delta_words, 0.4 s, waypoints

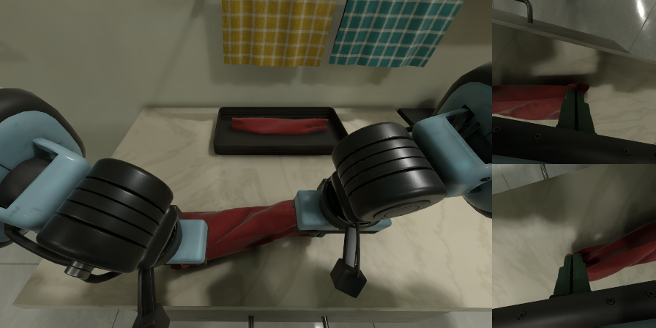R 125 345 181, 1 97 24, -100 0 1, 2. L -106 352 141, 0 97 23, -100 0 0, 2. Base. Head 0 45. Camera 1202, 0 71 71, 100 0 0

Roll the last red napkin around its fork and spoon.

R down 3 near 3 tipaway 0 close 2 L down 4 near 4 tipaway 0 close 2 B500500500
